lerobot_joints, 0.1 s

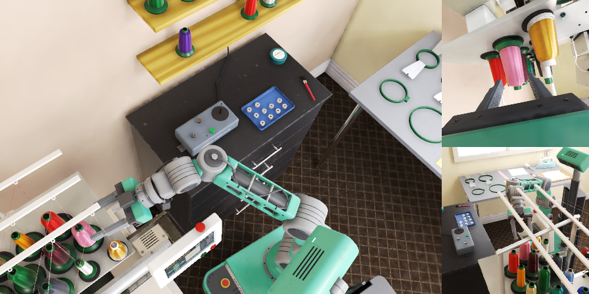R joints -35 -4 14 70 -52 26 8, 365 515 424, 10 93 -34, -99 11 0, 58. Torso joints 479. Camera -5 453 1418, 36 -30 -89, -52 -85 8
{"j1.pos": -35.3, "j2.pos": -4.0, "j3.pos": 14.3, "j4.pos": 70.0, "j5.pos": -51.5, "j6.pos": 26.1, "j7.pos": 7.8, "grip.pos": 53, "t1.pos": 478.5}

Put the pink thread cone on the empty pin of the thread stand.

{"j1.pos": -29.3, "j2.pos": -6.1, "j3.pos": 12.5, "j4.pos": 70.4, "j5.pos": -59.5, "j6.pos": 27.5, "j7.pos": 12.1, "grip.pos": 53, "t1.pos": 478.5}
